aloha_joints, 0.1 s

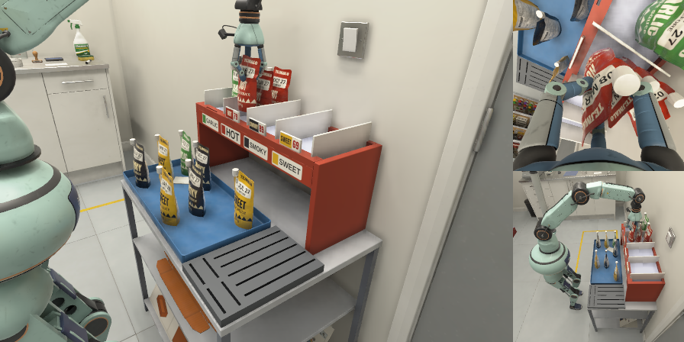R joints -6 42 58 1 75 7, 626 73 396, 0 2 -100, 100 -1 -1, 19, tips 0 -16 146, 15 9 145, -17 10 146. Torso joints 306. Base. Camera 57 -773 571, 52 73 -44, 82 -58 2
[-0.109, 0.727, 1.010, 0.010, 1.310, 0.116, 0.14, 0.000, -0.016, 0.146, 0.015, 0.009, 0.145, -0.017, 0.010, 0.146, 0.306, 0.000, 0.000, 0.000]

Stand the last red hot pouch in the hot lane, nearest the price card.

[-0.109, 0.743, 1.050, 0.009, 1.248, 0.117, 0.03, 0.000, -0.008, 0.142, 0.006, 0.003, 0.140, -0.007, 0.004, 0.141, 0.306, 0.000, 0.000, 0.000]
